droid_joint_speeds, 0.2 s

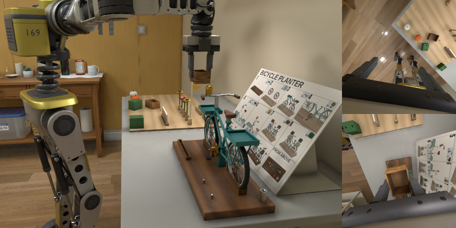R joints 60 101 -59 101 96 -90 -61, 312 -531 264, 1 0 -100, 89 -46 1, 48. L joints 122 53 -97 117 116 -98 65, 354 197 382, 0 0 -100, 0 -100 0, 110. Torso joints 485. Base. Camera -334 -1144 404, 62 73 -30, 76 -65 1

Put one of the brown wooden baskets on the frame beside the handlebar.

[-0.04, -0.01, 0.06, -0.64, -0.04, -0.09, -0.48, 0.65, 0.01, 0.00, 0.00, -0.01, 0.01, -0.01, 0.00, 0.00, -0.004, 0.000, 0.000, 0.00]
